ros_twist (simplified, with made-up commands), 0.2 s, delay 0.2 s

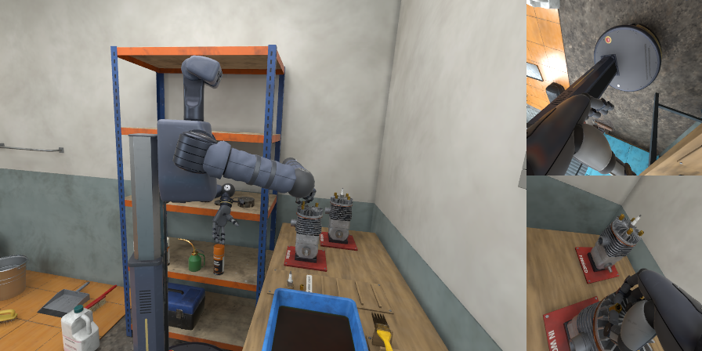R 544 137 255, 0 1 -100, 95 32 0, 2, tips 18 35 106, 18 59 107, 6 45 63, -10 42 56, -22 42 51. L 199 150 119, 26 -88 -40, 57 -20 80, 96, tips 15 12 123, 21 -106 124, 4 -106 125, -13 -107 122, -28 -104 102. Base. Camera 116 -969 602, 20 96 -18, 98 -19 5

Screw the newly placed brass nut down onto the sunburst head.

right_twist: {linear: {x: -0.006, y: 0.001, z: 0.000}, angular: {x: 0.00, y: -0.01, z: -1.28}}
right_gripper: {position: 0.000}
right_thumb: {thumb_x: 0.001, thumb_y: -0.020, thumb_z: 0.007}
right_index: {index_x: -0.005, index_y: 0.022, index_z: 0.011}
right_middle: {middle_x: 0.000, middle_y: 0.000, middle_z: 0.000}
right_ring: {ring_x: 0.000, ring_y: 0.000, ring_z: 0.000}
right_little: {little_x: 0.000, little_y: 0.000, little_z: 0.000}
left_twist: {linear: {x: 0.000, y: 0.000, z: 0.000}, angular: {x: 0.00, y: 0.00, z: 0.00}}
left_gripper: {position: 0.096}
left_thumb: {thumb_x: 0.000, thumb_y: 0.000, thumb_z: 0.000}
left_index: {index_x: 0.000, index_y: 0.000, index_z: 0.000}
left_middle: {middle_x: 0.000, middle_y: 0.000, middle_z: 0.000}
left_ring: {ring_x: 0.000, ring_y: 0.000, ring_z: 0.000}
left_little: {little_x: 0.000, little_y: 0.000, little_z: 0.000}
cmd_vel: {linear: {x: 0.000, y: 0.000}, angular: {z: 0.00}}
